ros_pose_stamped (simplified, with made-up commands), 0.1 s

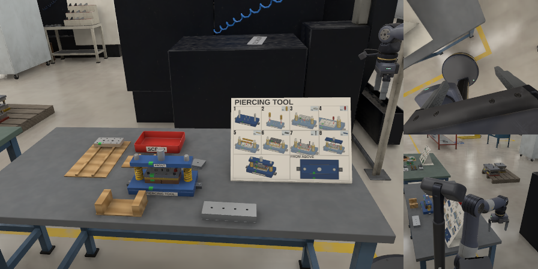R 300 -263 232, 0 0 -100, 0 -100 0, 110. Base. Camera 602 1093 650, 29 -86 -43, -95 -30 -4
pose: {position: {x: 0.2997, y: -0.2626, z: 0.2318}, orientation: {x: -1.000, y: 0.000, z: 0.000, w: 0.001}}
gripper: {position: 0.1100}
base: {forward: 0.0000, left: 0.0000, turn_left: 0.000}

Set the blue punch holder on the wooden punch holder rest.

pose: {position: {x: 0.2995, y: -0.2620, z: 0.2318}, orientation: {x: -1.000, y: 0.000, z: 0.000, w: 0.000}}
base: {forward: -0.0064, left: 0.0468, turn_left: -0.053}
